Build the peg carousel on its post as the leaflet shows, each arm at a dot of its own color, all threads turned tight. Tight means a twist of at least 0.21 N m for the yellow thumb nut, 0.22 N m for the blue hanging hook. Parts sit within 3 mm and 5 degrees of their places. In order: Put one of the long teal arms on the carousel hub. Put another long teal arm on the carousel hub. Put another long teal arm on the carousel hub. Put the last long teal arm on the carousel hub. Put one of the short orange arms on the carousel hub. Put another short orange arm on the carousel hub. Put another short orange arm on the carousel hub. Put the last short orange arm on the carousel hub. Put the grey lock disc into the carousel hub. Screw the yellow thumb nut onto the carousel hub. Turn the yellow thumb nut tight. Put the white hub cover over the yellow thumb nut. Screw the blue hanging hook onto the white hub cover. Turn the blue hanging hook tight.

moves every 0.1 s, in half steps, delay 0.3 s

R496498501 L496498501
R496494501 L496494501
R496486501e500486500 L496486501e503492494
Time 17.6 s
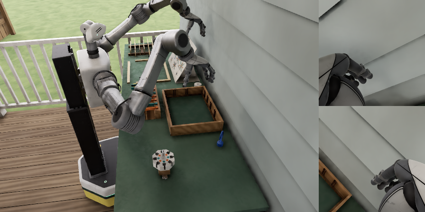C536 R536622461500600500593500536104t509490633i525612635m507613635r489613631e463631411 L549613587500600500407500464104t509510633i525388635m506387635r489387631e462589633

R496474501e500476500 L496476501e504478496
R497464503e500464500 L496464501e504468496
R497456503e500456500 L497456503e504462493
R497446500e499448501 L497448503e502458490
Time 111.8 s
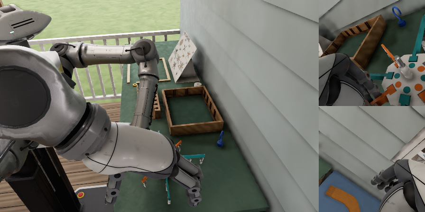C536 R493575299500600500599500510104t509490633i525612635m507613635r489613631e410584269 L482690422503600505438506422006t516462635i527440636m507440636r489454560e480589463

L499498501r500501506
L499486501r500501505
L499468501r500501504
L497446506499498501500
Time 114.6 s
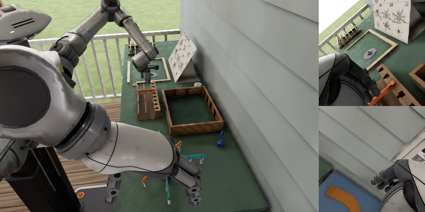C536 R493575299500600500599500510104t509490633i525612635m507613635r489613631e410585269 L474667544500600506499506400017t516466634i526432636m507433635r489456571e429563560

L498588532501492499500
L500580508
L499558499
L497540497
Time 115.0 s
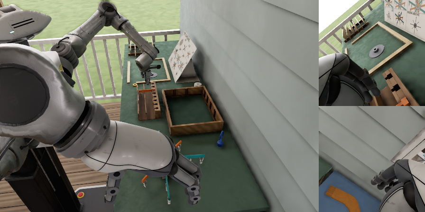C536 R493575300500600500599500510104t509490633i525612635m507613635r489613631e410585269 L473683562499600506511506401017t516466634i526432636m507433635r489456571e424574565

L496530498
L497518500
hold
hold
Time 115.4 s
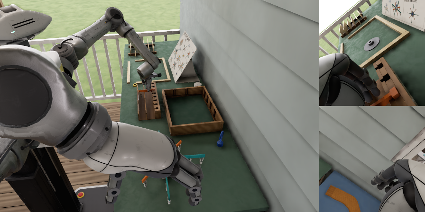C536 R493575299500600500599500510104t509490633i525612635m507613635r489613631e410585269 L473692562499600507511507401017t516466634i526432636m507433635r489456571e429579564

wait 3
Lt500497500i500504500m500503500
Lt501495500i500506500m500505500
Lt501495500i500507500m500505500
Lt501495500i500507500m500505500
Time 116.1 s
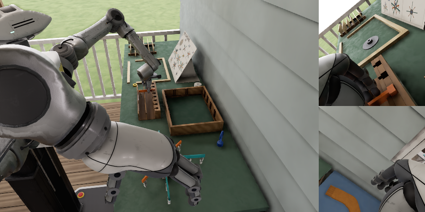C536 R493575299500600500599500510104t509490633i525612635m507613635r489613631e410585269 L473694562499600507511507401017t516466634i526432636m507433635r489456571e430580564

Lt501496500i500507499m500505500
Lt501496500i500503499m500505500
Lt500497499i499504499m500501499
Lt501492497i498506498m500503498r500500499
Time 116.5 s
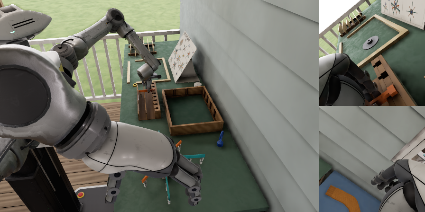C536 R493575299500600500599500510104t509490633i525612635m507613635r489613631e410585269 L473694562499600507511507401005t517461634i526440636m507439636r489456571e430580564

Lt501487495i498509497m499505497r500500497
Lt501485495m499506497
L497494500t501485495i498510497m499507497r500500497
L497484500t501486495r500500497
L499470499t501486495i497510496r500500497
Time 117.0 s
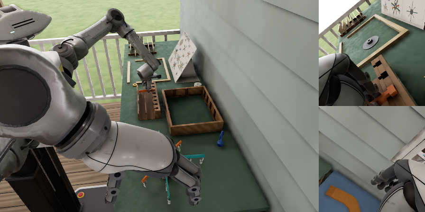C536 R493575299500600500599500510104t509490633i525612635m507613635r489613631e410585269 L473694562499600507511507401002t517459634i526441636m507441635r489456569e430580564

L500454500t501486495m500506497r500499497
L500436500500498500500t501486495r500499497e476464503
L499410499500492500500t501485495i498508497r500499497e467454503
L500394486500482500500t501485495r500499497
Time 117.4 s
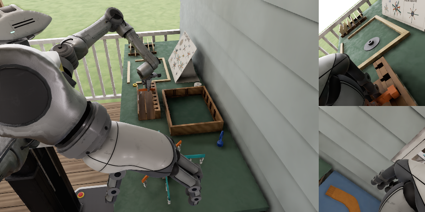C536 R493575299500600500599500510104t509490633i525612635m507613635r489613631e410585269 L473691562499600507511507401001t517459634i526442636m506442635r489456565e428578565

L507396458500466500500t501485495
L517416427501456501500t501485495r500499499
L526448399500452503500t501485495
L528476383500452503500t501485495e599498442
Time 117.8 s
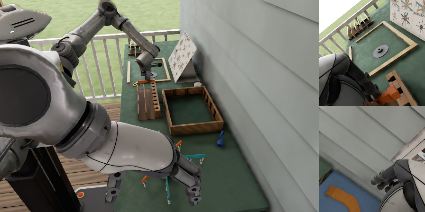C536 R493575299500600500599500510104t509490633i525612635m507613635r489613631e410585269 L473669560499600507521507403001t517459634i526442636m507442635r489454561e421567565

L528492378499452501500t501485495
L525498375499450501500t501485495
L524500376499450501500t501485495
L525502378499450501500t501485495e580526433
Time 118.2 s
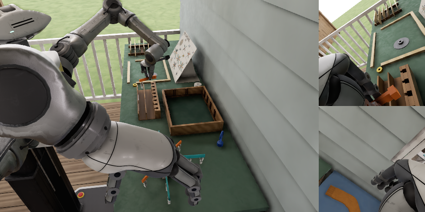C536 R493575299500600500599500510104t509490633i525612635m507613635r489613631e410585269 L478660541497600506550507414001t517459634i526442636m507442635r489454560e435566557

L527502376497450500500t501485495e571526433
L527502376499452499500t501485495e564530434
L525502378497452500500t501485495e557530435
L525500378497450500500t501485495
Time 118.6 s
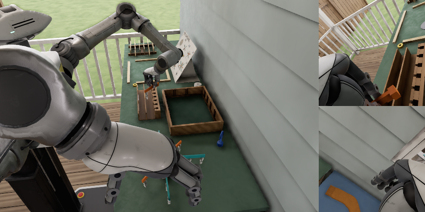C536 R493575299500600500599500510104t509490633i525612635m507613635r489613631e410585269 L484659513494600505578508439001t517459634i526442636m507442635r489454560e454570543

L525500378499450499500t501485495
L524502376499450499500t501485495
L524502376496450498500t501485495
L525502378496452498500t501485495
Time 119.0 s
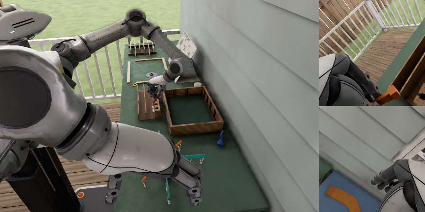C536 R493575299500600500599500510104t509490633i525612635m507613635r489613631e410585269 L491659483493600503597508476001t517459634i526442636m507442635r489454560e469577526

L525500378497450497500t501485495e529524437
L524500376499450499500t501485495e526522434
L524500376497450500500t501485495e522524438
L525500378496450498500t501485495
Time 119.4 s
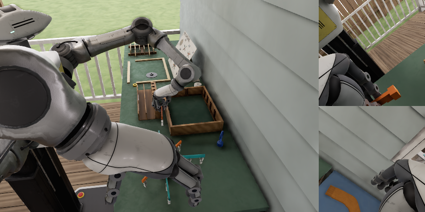C536 R493575299500600500599500510104t509490633i525612635m507613635r489613631e410585269 L496659459492600501599507507001t517459634i526442636m507442635r489454560e474582516

L525500378497450497500t501485495
L525504378497450497500t501485495
L524512379497450497500t501485495
L521530390497456497500t501485495
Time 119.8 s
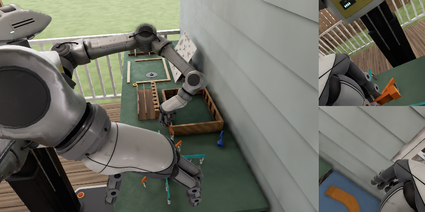C536 R493575299500600500599500510104t509490633i525612635m507613635r489613631e410585269 L503659428493600498588507547001t517459634i526442636m507442635r489454560e480587499

L515562417497468497500t501485495
L507584449496478498500t501485495
L502578479t501485495
L499560496t501485495
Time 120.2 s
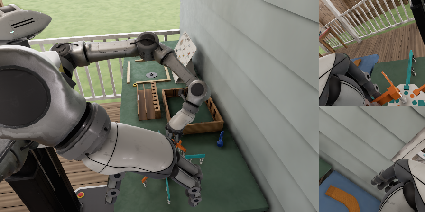C536 R493575299500600500599500510104t509490633i525612635m507613635r489613631e410585269 L509663406494600497569506572001t517459634i526442636m507442635r489454560e482591488

L496544501t501485495
L496528501t501485495
L497512500t501485495
Lt501485495
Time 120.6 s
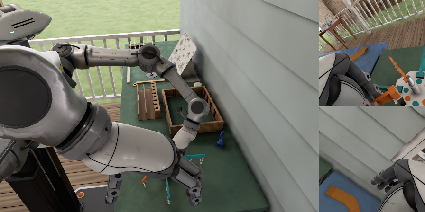C536 R493575299500600500599500510104t509490633i525612635m507613635r489613631e410584269 L510679399495600495562507578001t517459634i526442636m507442635r489454560e482603483

L497498503t501485495
Lt501485495
L499498501t501485495
L500502500501498499500t501485495
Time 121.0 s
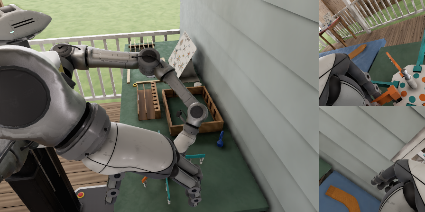C536 R493575299500600500599500510104t509490633i525612635m507613635r489613631e410585269 L510683398495600494562507578001t517459634i526442636m507442635r489454560e482606482

L500504500t501485495
L500504500500498500500t501485495
L497506500t501485495
L496506501t501485495
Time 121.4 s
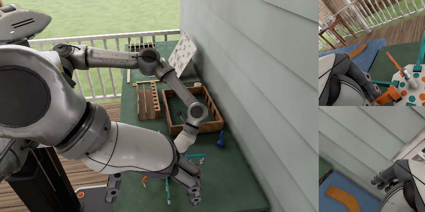C536 R493575299500600500599500510104t509490633i525612635m507613635r489613631e410585269 L510683398496600495562507578001t517459634i526442636m507442635r489454560e482606482

L497506503t501485495
L497506503t501485495
L497506503t501485495
L497508503t501485495
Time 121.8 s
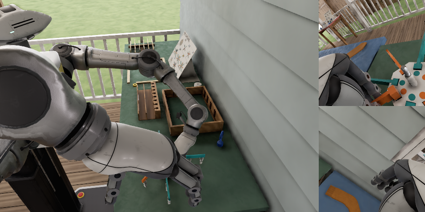C536 R493575299500600500599500510104t509490633i525612635m507613635r489613631e410585269 L511685398495600495561507579001t517459634i526442636m507442635r489454560e482607481

L496510501t501485495
L496508501t501485495
L497508503t501485495
L497508503t501485495
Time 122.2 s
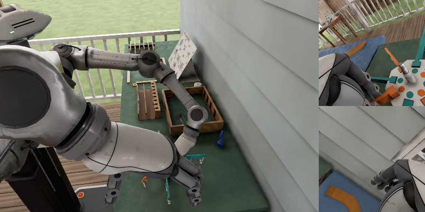C536 R493575299500600500599500510104t509490633i525612635m507613635r489613631e410585269 L511687398495600495561507579001t517459634i526442636m507442635r489454560e482609481

L497506503t501485495
Lt501485495
Lt501485495
Lt501485495
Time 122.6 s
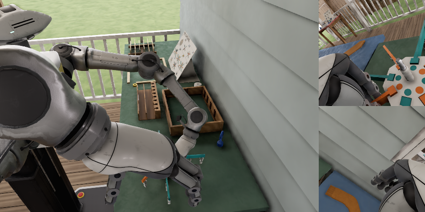C536 R493575299500600500599500510104t509490633i525612635m507613635r489613631e410585269 L511689398495600495561507579001t517459634i526442636m507442635r489454560e481610481

Lt501485495
Lt501485495
Lt500487496i498507498m499505498
Lt500495498i499503499m500502499
Lt500501500i500500499m501500500
Li500499500m500499500
Li500499500
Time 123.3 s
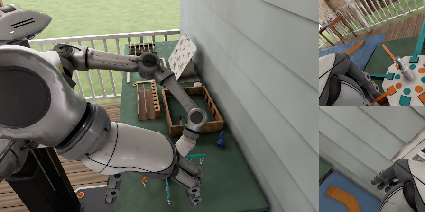C536 R493575299500600500599500510104t509490633i525612635m507613635r489613631e410585269 L511689398495600495561507579002t517459634i526442636m507441636r489454560e481611481

Lt500500499i500499500m500499500
Lt500502500i500498500m500498500
Lt499506500i500494500m500494500r500501502
Lt499508500i500489500m500491500r500501505
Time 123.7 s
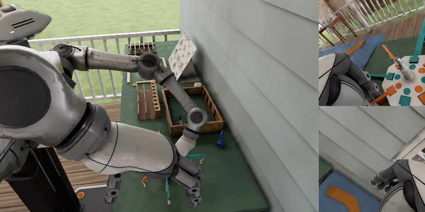C536 R493575299500600500599500510104t509490633i525612635m507613635r489613631e410585269 L511689398495600495561507579005t517461635i526441636m507440636r489454560e481611481

Lt498510500i500488500m500489500r500503507
Lt498510500i500489500m500489500r500502507
Lt498510500i500490500m500490500r500501505
Lm500493500r500500503
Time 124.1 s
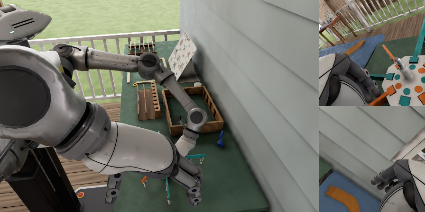C536 R493575299500600500599500510104t509490633i525612635m507613635r489613631e410585269 L511689398495600495561507579020t515468634i526432636m507432636r489455564e481611481

hold
Lt500501500
hold
hold
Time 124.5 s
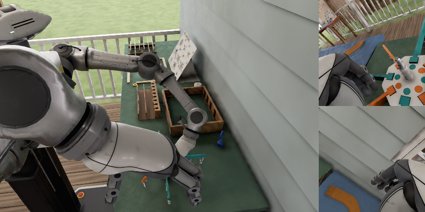C536 R493575299500600500599500510104t509490633i525612635m507613635r489613631e410585269 L511689398495600495561507579043t514479634i526420636m507420636r489457571e481611481

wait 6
L499484501
L499466501
L497444506500504500500
L494424511500510500500
L490420539500518500500
L486426573500526500500e500442541
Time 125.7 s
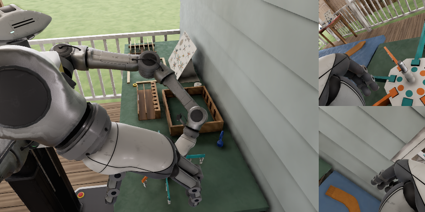C536 R493575299500600500599500510104t509490633i525612635m507613635r489613631e410585269 L511686398496600495561507579044t514480634i526420636m507420636r489457571e482608481

L483450601500532500500
L481476617501536501500
L479492624501536501500
L478498622501536501500
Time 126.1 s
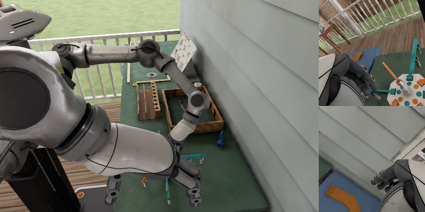C536 R493575299500600500599500510104t509490633i525612635m507613635r489613631e410585269 L509670406496600495571506570044t514479634i526420636m507420636r489457571e482596488

L478500622504536502500
L478500622504536502500
L478500622503536500500
L478500622501536501500e480482549
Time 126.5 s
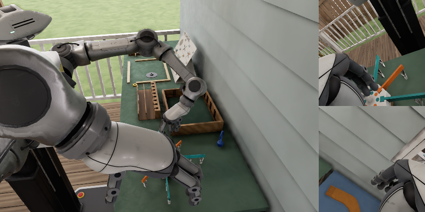C536 R493575299500600500599500510104t509490633i525612635m507613635r489613631e410585269 L505667432496600496587506549044t514479634i526420636m507420636r489457571e479591504

L478500622501536501500
L478500622503536500500
L478500622503536500500
L479500624503536500500
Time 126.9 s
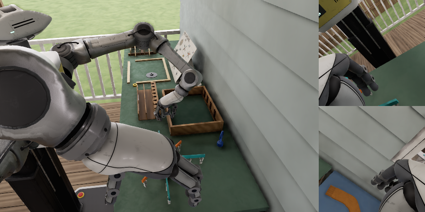C536 R493575299500600500599500510104t509490633i525612635m507613635r489613631e410585269 L501667459496600498597505524044t514479634i526420636m507420636r489457571e474586518

L478500625503536500500
L476500624503536500500e465480547
L478500622503536500500e463476543
L478500622501536501500
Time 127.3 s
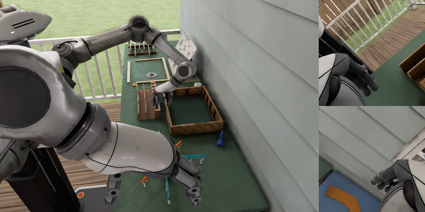C536 R493575299500600500599500510104t509490633i525612635m507613635r489613631e410585269 L496667488497600499600503493044t514479634i526420636m507420636r489457571e464581534

L478500622501536501500
L479500624503536500500
L479500624501536499500
L478500622501536499500e449482539
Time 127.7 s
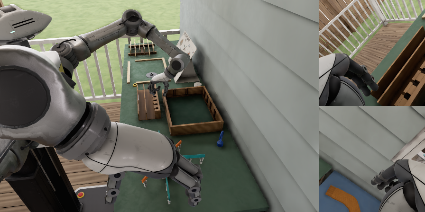C536 R493575299500600500599500510104t509490633i525612635m507613635r489613631e410585269 L492667512497600500595503470044t514479634i526420636m507420636r489457571e457577542

L476500624503536500500e445480538
L478498622503536500500e444484536
L478500622501536499500
L476500624501536499500
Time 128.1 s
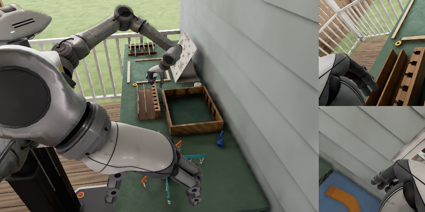C536 R493575299500600500599500510104t509490633i525612635m507613635r489613631e410585269 L487667538498600501584502445044t514479634i526420636m507420636r489457571e445573553

L478500625501536499500
L479500624501536499500
L478500622501536499500
L476498624501536499500e441498522
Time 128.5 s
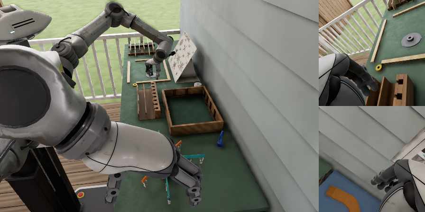C536 R493575299500600500599500510104t509490633i525612635m507613635r489613631e410585269 L482667568498600501563501423044t514479634i526420636m507420636r489457571e427571563

L476498624501536499500e446498518
L478498622501536499500
L478500622501536499500
L478500622503536497500
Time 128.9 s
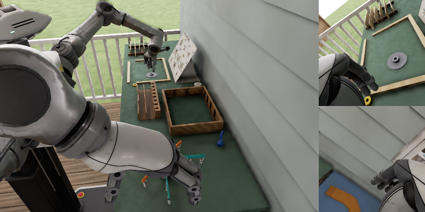C536 R493575299500600500599500510104t509490633i525612635m507613635r489613631e410585269 L478667595499600500540501408044t514479634i526420636m507420636r489457571e414571569

L476502621502536496500
L476508621500536497500
L478532608501534499500
L482564589503534497500
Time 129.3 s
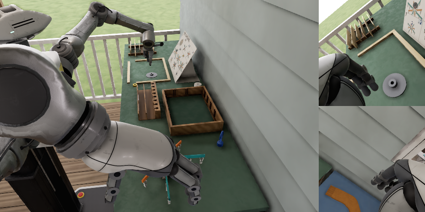C536 R493575299500600500599500510104t509490633i525612635m507613635r489613631e410585269 L474667618499600500517500402044t514479634i526420636m507420636r489457571e407573571

L490584556503526497500
L492592527503516497500
L496576507503508497500e528544498
L497552500
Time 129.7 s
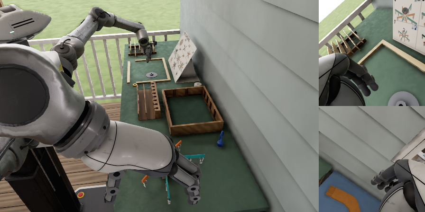C536 R493575300500600500599500510104t509490633i525612635m507613635r489613631e410585269 L470675640499600499491499400044t514479634i526420636m507420636r489457571e406581573

L499526499
L494508500
hold
hold
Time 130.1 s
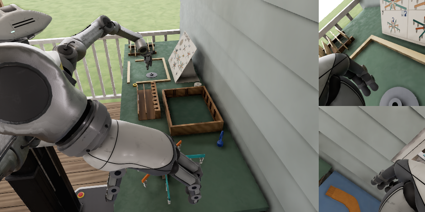C536 R493575300500600500599500510104t509490633i525612635m507613635r489613631e410585269 L470691644499600499483499401044t514479634i526420636m507420636r489457571e411591573

hold
hold
L500498497
L502496496
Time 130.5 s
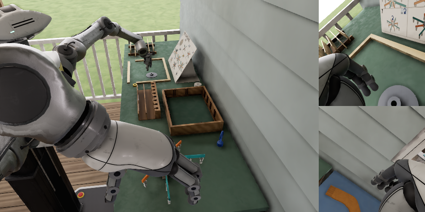C536 R493575300500600500599500510104t509490633i525612635m507613635r489613631e410585269 L469693644500600500483500401044t514479634i526420636m507420636r489457571e411592573

hold
hold
hold
L506518500
L514538503
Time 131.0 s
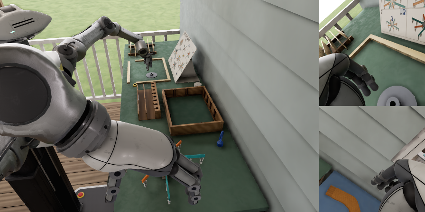C536 R493575300500600500599500510104t509490633i525612635m507613635r489613631e410585269 L470693644500600500483500401044t514479634i526420636m507420636r489457571e411592573

L517548503
L514546503
L507538502
L500526500
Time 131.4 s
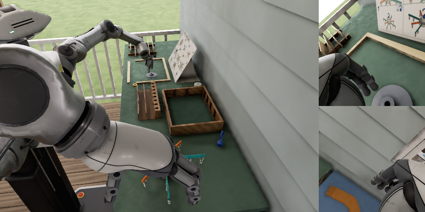C536 R493575299500600500599500510104t509490633i525612635m507613635r489613631e410585269 L472698644500600500483500401044t514479634i526420636m507420636r489457571e414596573

L497512500
hold
hold
hold
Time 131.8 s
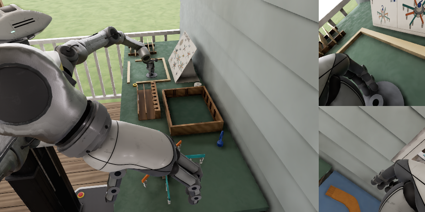C536 R493575300500600500599500510104t509490633i525612635m507613635r489613631e410585269 L474706645499600500483500401044t514479634i526420636m507420636r489457571e417605571

Lt501496500i500506500m500504500
Lt501494500i500508500m500506500
Li500508499m500506500
Lt501495500i499508499m500506500
Lt501496500i500507500m500506500
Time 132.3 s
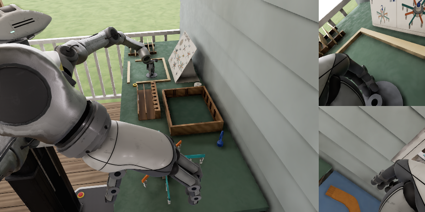C536 R493575300500600500599500510104t509490633i525612635m507613635r489613631e410585269 L474706645500600500483500401039t514477634i526423636m507422636r489457571e418606571

Lt501496500i500505500m500506500
Lt500500499i500500499m500506500
Lm500506500
Lt500497499i499502499m500501499
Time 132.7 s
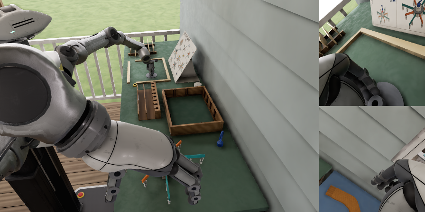C536 R493575300500600500599500510104t509490633i525612635m507613635r489613631e410585269 L474706645500600500483500401025t515472634i526432636m507430636r489457571e418606571

Lt501490499i499505500m500502498r500500499
Lt501486498i499507499m499503498r500500497
Lt501488498m499505498
L497492497t501489497r500500497
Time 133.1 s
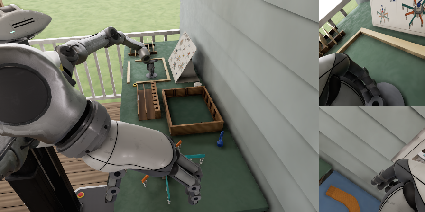C536 R493575300500600500599500510104t509490633i525612635m507613635r489613631e410585269 L474706645500600500483500401024t515473634i525433635m507433636r489457571e418606571

L497480497t501489497r500500497
L499466499t501490497r500500497
L499452499t501490498i499507498r500499497
L497430500t500490498r500499497
